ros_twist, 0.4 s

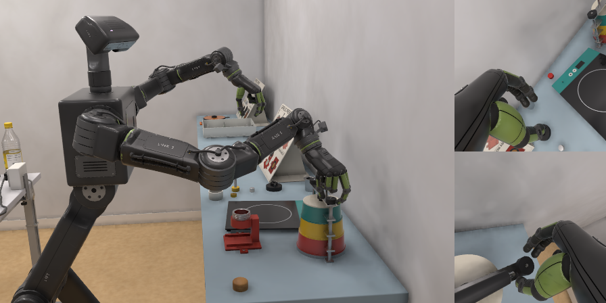R 655 -194 194, 0 0 -100, 69 -73 0, 39, tips 15 20 124, 24 73 126, 6 73 125, -10 41 63, -22 40 57. L 486 308 341, 0 1 -100, -94 34 0, 35, tips 15 -22 125, 24 -71 125, 6 -71 125, -10 -41 66, -21 -39 59. Base. Camera 310 -1429 664, 5 96 -26, 100 -6 -3

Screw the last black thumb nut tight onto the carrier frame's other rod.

right_twist: {linear: {x: 0.000, y: -0.002, z: 0.018}, angular: {x: 0.00, y: 0.00, z: 0.00}}
right_gripper: {position: 0.038}
right_thumb: {thumb_x: 0.000, thumb_y: 0.000, thumb_z: 0.000}
right_index: {index_x: 0.000, index_y: 0.000, index_z: 0.000}
right_middle: {middle_x: 0.000, middle_y: 0.000, middle_z: 0.000}
right_ring: {ring_x: 0.000, ring_y: -0.004, ring_z: 0.004}
right_little: {little_x: 0.000, little_y: 0.000, little_z: 0.000}
left_twist: {linear: {x: 0.000, y: 0.000, z: 0.000}, angular: {x: 0.00, y: 0.00, z: 0.00}}
left_gripper: {position: 0.034}
left_thumb: {thumb_x: 0.000, thumb_y: 0.000, thumb_z: 0.000}
left_index: {index_x: 0.000, index_y: 0.000, index_z: 0.000}
left_middle: {middle_x: 0.000, middle_y: 0.000, middle_z: 0.000}
left_ring: {ring_x: 0.000, ring_y: 0.000, ring_z: 0.000}
left_little: {little_x: 0.000, little_y: 0.000, little_z: 0.000}
cmd_vel: {linear: {x: 0.000, y: 0.000}, angular: {z: 0.000}}
